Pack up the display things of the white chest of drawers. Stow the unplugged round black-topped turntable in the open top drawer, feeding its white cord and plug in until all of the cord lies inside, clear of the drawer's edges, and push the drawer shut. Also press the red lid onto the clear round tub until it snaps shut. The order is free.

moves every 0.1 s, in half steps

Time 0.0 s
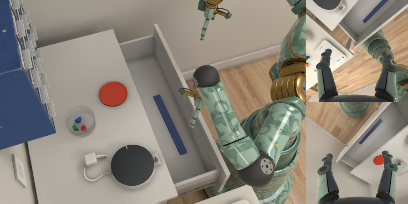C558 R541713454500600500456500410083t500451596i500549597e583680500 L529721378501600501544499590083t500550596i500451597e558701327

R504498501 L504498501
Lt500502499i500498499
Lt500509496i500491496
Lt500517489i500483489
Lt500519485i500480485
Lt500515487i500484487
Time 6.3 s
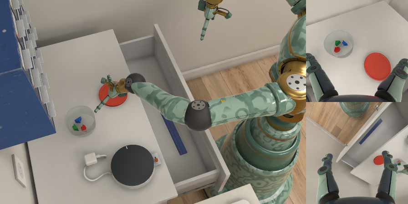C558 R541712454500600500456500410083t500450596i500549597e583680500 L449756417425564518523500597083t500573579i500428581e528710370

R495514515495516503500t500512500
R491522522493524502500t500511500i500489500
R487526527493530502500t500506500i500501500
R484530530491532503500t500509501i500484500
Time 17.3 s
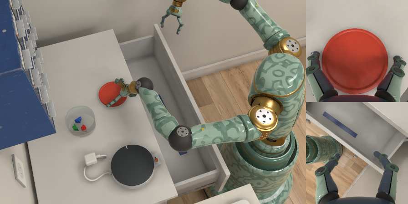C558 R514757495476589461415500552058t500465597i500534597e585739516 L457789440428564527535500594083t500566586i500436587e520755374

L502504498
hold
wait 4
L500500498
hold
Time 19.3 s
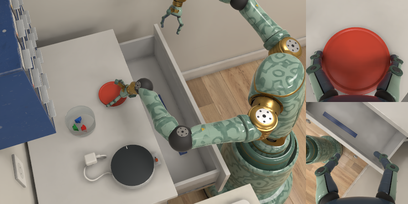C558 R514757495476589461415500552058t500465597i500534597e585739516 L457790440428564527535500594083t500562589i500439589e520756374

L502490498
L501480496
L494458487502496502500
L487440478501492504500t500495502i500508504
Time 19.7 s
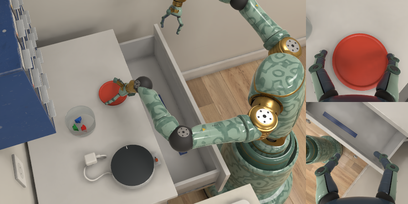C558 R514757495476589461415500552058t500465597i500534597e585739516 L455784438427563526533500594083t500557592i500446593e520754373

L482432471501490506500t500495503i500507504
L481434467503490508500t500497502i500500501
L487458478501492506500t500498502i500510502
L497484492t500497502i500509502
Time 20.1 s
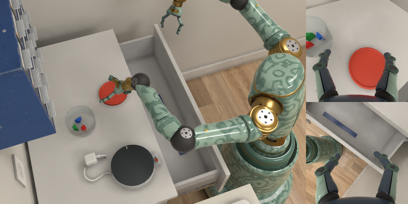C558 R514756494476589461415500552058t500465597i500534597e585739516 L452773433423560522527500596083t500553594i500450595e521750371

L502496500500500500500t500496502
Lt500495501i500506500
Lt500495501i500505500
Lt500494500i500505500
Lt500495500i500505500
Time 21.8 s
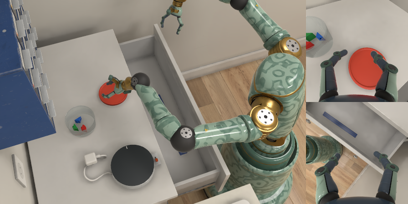C558 R514757494476589461415500552058t500465597i500534597e585739516 L452773433423560522527500596039t500529596i500479597e521750371

Lt500496500i500505500
Lt500495500i500505500
Lt500495500i500505500
Lt500495500i500505500
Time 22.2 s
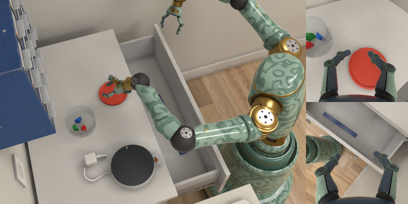C558 R514757494476589461415500552058t500465597i500534597e585739516 L452773433423560522527500596028t500524596i500485597e521750371

Lt500495500i500505500
Lt500495500i500505500
Lt500495500i500505500
Lt500495500i500505500
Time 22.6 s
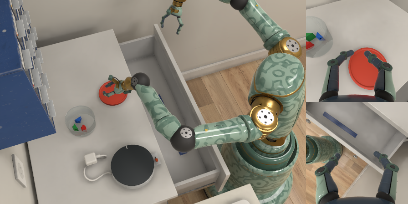C558 R514757495476589461415500552058t500465597i500534597e585739516 L452773433423560522527500596016t500517596i500490597e521750371

Lt500495500i500505500
Lt500495500i500505500
Lt500495500i500505500
Lt500495500i500505500
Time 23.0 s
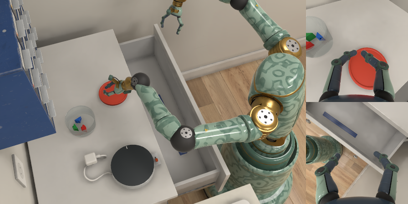C558 R514757495476589461415500552058t500465597i500534597e585739516 L452773433423560522527500596006t500512596i500495597e521750371

Lt500500499i500498500
L506500503t500513500i500480500
L511504508500502498500t500526500i500468500
L518510515498506498500t500533500i500460499
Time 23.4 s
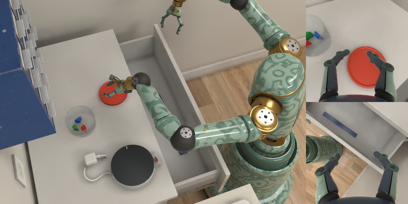C558 R514757495476589461415500552058t500465597i500534597e585739516 L453774434424560522528500596041t500528597i500476598e521750371

L521514519499508496500t500536494i500459493
L523516522499506496500t500532489i500464487
L525516522499506496500t500521489
L522514517499506496500t500511492
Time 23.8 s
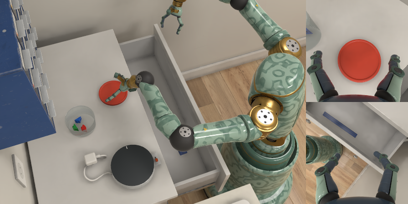C558 R514757495476589461415500552058t500465597i500534597e585739516 L458778439427563526533500594083t500564587i500436588e520751373

L516510512500506498500i500495496
L509504505
hold
L504498501
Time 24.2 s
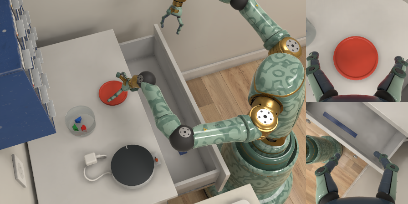C558 R514757495476589461415500552058t500465597i500534597e585739516 L459779440428563527535500594083t500567584i500434586e520752373

hold
L502498500
L498508500
L493518503
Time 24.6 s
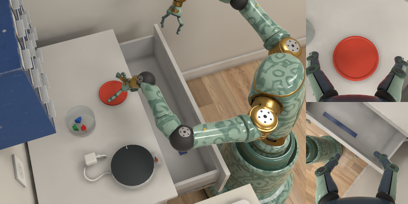C558 R514756495476589461415500552058t500465597i500534597e585739516 L458780441428563527535500594083t500567584i500434586e520752373

L493528505
L493534505
L496532501498500500500
L500526500
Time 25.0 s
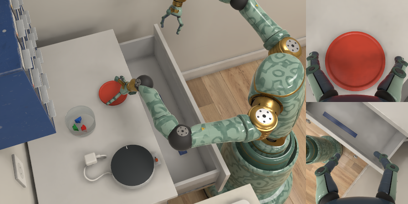C558 R514757495476589461415500552058t500465597i500534597e585739516 L457787441428564527535501594083t500567584i500434586e519755375

L502520498500500500500
L502514500
L502506500
hold
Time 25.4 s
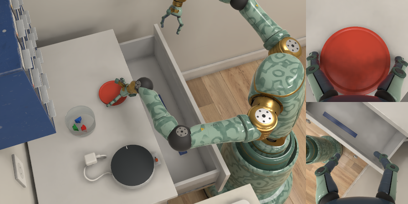C558 R514757495476589461415500552058t500465597i500534597e585739516 L457790441428564527535500594083t500567584i500434586e519757375

hold
Lt500496504i500504503
Lt500495505i500505504
Lt500495504
Li500504502
Lt500500499i500503501
Lt500498501i500506504
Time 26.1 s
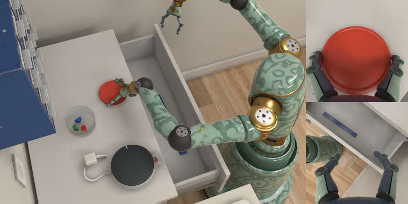C558 R514757495476589461415500552058t500465597i500534597e585739516 L457790441428564527535500594083t500564587i500438588e519757375

hold
Lt500494504i500507504
Li500507504
Lt500494504i500507504
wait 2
L502492498
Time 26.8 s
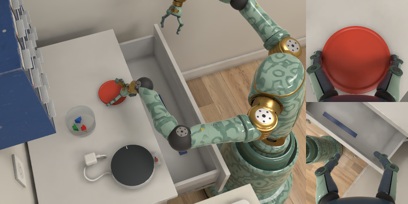C558 R514757495476589461415500552058t500465597i500534597e585739516 L457790441428564527535500594083t500562589i500439589e519757375

L502482498
L496462489502496502500
L487444476501492504500
L483434467501490506500
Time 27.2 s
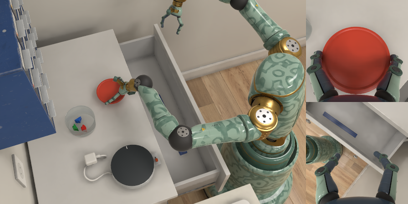C558 R514757495476589461415500552058t500465597i500534597e585739516 L455783439426563525532500595083t500561589i500439589e520754374

L479430465501490506500
L476434460501488508500
L472442454503486508500e505478491
L469460447503488507500
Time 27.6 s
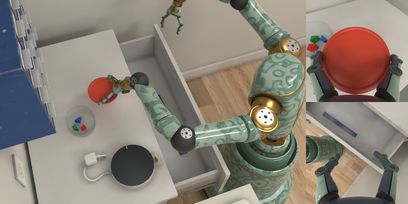C558 R514757495476589461415500552058t500465597i500534597e585739516 L449769430421558519524501597083t500561589i500439589e521749371

L466480442501490506500
L462492440501490506500
L462498440501490506500
L462500440501492506500
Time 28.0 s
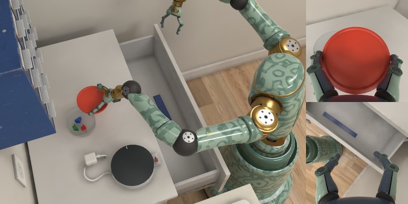C558 R514757494476589461415500552058t500465597i500534597e585739516 L441767417417555513516500599083t500561589i500439589e522750367

L464502440501492506500
L471502449501492504500
L479500463499494504500
L489498480
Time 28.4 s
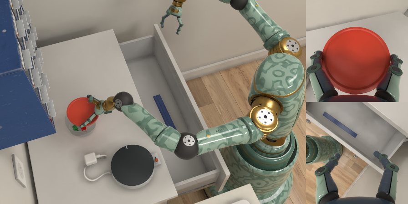C558 R514757494476589461415500552058t500465597i500534597e585739516 L435768407415552510511500599083t500561589i500439589e522751365

L499498492
hold
hold
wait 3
L504498503
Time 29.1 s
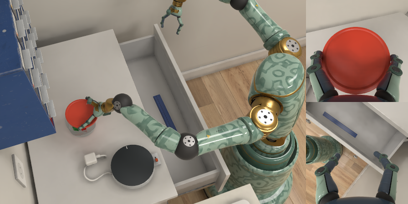C558 R514757494476589461415500552058t500465597i500534597e585739516 L434768405415551509511501599083t500561589i500439589e523751365

hold
hold
hold
L502504500
L500512500
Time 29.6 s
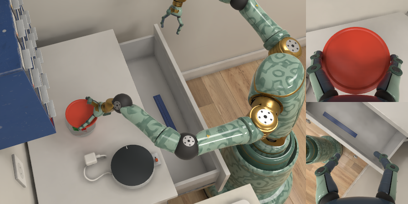C558 R514756494476589461415500552058t500465597i500534597e585739516 L433768405415551509511501599083t500561589i500439589e522752365

L500518502502500500500i500508505
L500520502
L502520500
L502516500
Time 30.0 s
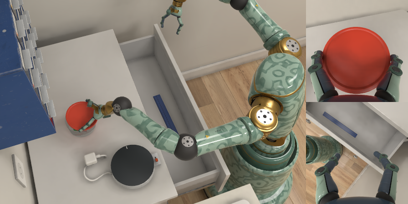C558 R514757494476589461415500552058t500465597i500534597e585739516 L433773406415551509511500599083t500561589i500439590e522754366

L498510500
L496506501
L492502501
L490500503
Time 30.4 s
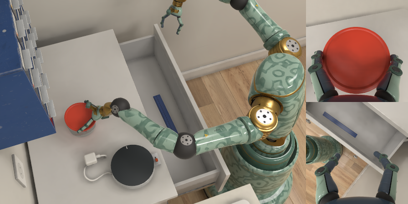C558 R514757494476589461415500552058t500465597i500534597e585739516 L431775406415551509511500599083t500561589i500439590e522754367

L488498502
L488498502498500498500
L492502501499500492500
L496504499498498486500
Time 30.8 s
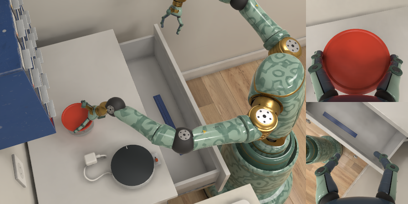C558 R514757494476589461415500552058t500465597i500534597e585739516 L428776406417555509511500599083t500561589i500439590e520754372

L498504500498500486500
L502502500498500488500
L504500501
hold
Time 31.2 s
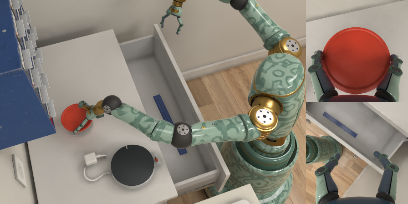C558 R514757494476589461415500552058t500465597i500534597e585739516 L427777406421561508510500599083t500561589i500439590e519754376

hold
L504500501t500491505i500513506
L504504501t500486507i500523509
L504508501t500484507i500525509
L504510499t500483508i500527510
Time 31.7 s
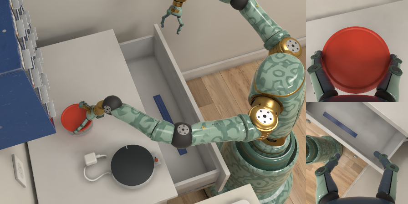C558 R514756494476589461415500552058t500465597i500534597e585739516 L428777406421561508511501599083t500560590i500439589e519754376

L504512499
L502514498t500484507
L502516500i500527510
L502518500
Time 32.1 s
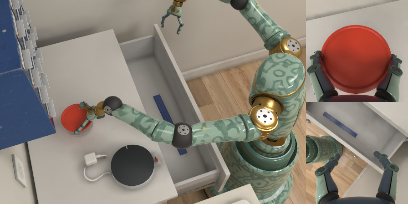C558 R514756495476589461415500552058t500465597i500534597e584739516 L428778406421561508511501599083t500560590i500439589e519754376

L502520498
hold
L500498500
L500498500
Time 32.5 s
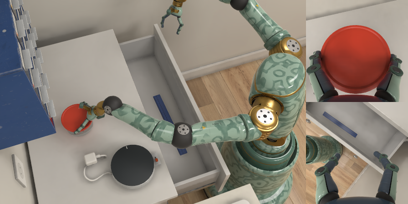C558 R514757495476589461415500552058t500465597i500534597e584739516 L428778406421561508511501599083t500559590i500438589e519754376

hold
hold
Lt500484507i500529510
hold
L504498499500500500500
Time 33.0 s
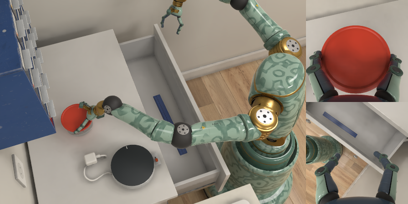C558 R514757495476589461415500552058t500465597i500534597e584739516 L428778406421561507510501599083t500560590i500439589e519754376

hold
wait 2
L504498499500500500500
hold
hold
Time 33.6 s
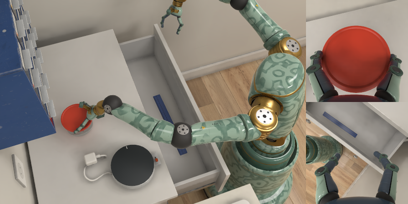C558 R514756495476589461415500552058t500465597i500534597e585739516 L428777406421561507510502599083t500560590i500439589e519754376

hold
L504498499500500500500
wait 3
L504498501i500525509
Lt500493504i500512506
Lt500501500i500499500
Lt500502498i500498498
Lt500504497i500496497
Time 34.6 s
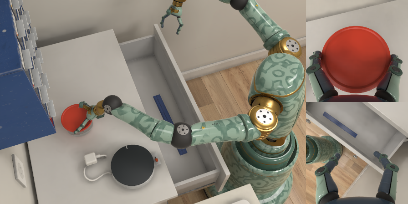C558 R514757494476589461415500552058t500465597i500534597e585739516 L428777406421561507510502599083t500562589i500437588e519754376

Lt500507494i500494495
Li500494496
Li500496497
Lt500501499
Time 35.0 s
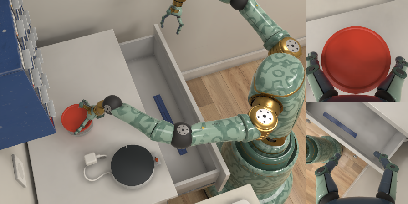C558 R514756494476589461415500552058t500465597i500534597e585739516 L428777406421561507510502599083t500568583i500434586e519754376

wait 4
L504494501502500500500
L502486500504500501500t500498502i500501500
L511472494504498499500t500489509i500505504
L528458488503496494500i500505504
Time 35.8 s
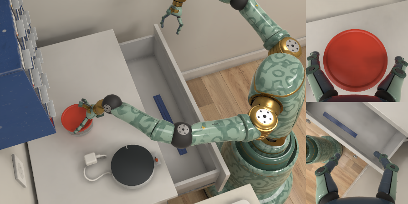C558 R514757495476589461415500552058t500465597i500534597e585739516 L428775406421561508510500600083t500565586i500436587e520753375

L552456477501494490500t500496503i500505504
L574466466502490486500t500496503i500506504
L587478460502486484500t500487505i500513507
L591484461500486484500i500513506
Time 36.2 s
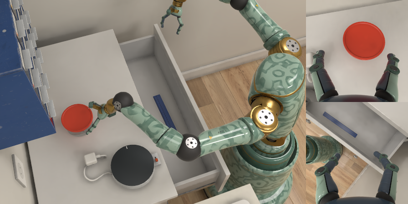C558 R514756494476589461415500552058t500465597i500534597e585739516 L442768399427568503502498600083t500556593i500443592e524749361

L593490461501486482500t500488503i500512504
L593496459503484482500i500510502
L591500459503486482500i500513501
L591502461503486482500t500499500i500506500
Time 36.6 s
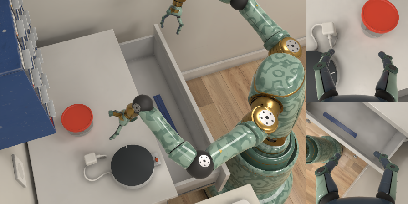C558 R514756494476589461415500552058t500465597i500534597e584739516 L462767391437577497491497600074t500544596i500458597e532750348

L591504461503486482500t500493500i500505500
L591504461503486482500t500494501i500503500
L589504460501486482500t500489502i500521500
L589502458501486482500t500501500i500503500
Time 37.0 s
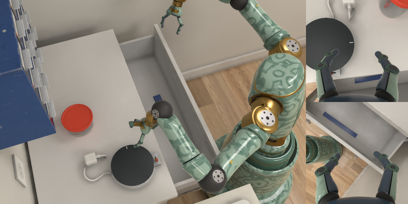C558 R514756494476589461415500552058t500465597i500534597e584739516 L479768383446584493482496598063t500538597i500463597e541752338

L591504459503486482500t500500499
L591504461503484482500t500500499i500497500
L578502467502486484500i500496500
L560502474502490488500t500499500
